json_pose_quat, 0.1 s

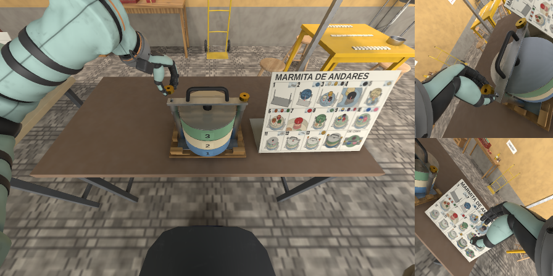R 402 -414 387, 0 1 -100, 99 17 0, 42, tips 13 12 105, 17 66 105, 3 67 105. L 525 109 262, 0 0 -100, -86 50 0, 23, tips 14 -21 105, 17 -57 105, 4 -57 105. Base. Head 0 43. Camera 181 -1 506, 57 0 -82, 0 -100 0
{"right": {"position": [0.402, -0.414, 0.387], "rotation": [0.002, -0.645, -0.764, -0.002], "gripper": 0.042, "thumb": [0.013, 0.012, 0.105], "index": [0.017, 0.066, 0.105], "middle": [0.003, 0.067, 0.105]}, "left": {"position": [0.525, 0.109, 0.262], "rotation": [0.000, -0.498, 0.867, 0.002], "gripper": 0.023, "thumb": [0.014, -0.021, 0.105], "index": [0.017, -0.057, 0.105], "middle": [0.004, -0.057, 0.105]}, "base": [0.000, 0.000, 0.000], "head": [0.000, 0.750]}

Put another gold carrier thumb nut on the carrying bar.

{"right": {"position": [0.401, -0.414, 0.387], "thumb": [0.013, 0.011, 0.105]}, "left": {"position": [0.525, 0.108, 0.260], "gripper": 0.008, "thumb": [0.013, -0.027, 0.103], "index": [0.017, -0.054, 0.104], "middle": [0.004, -0.053, 0.104]}}
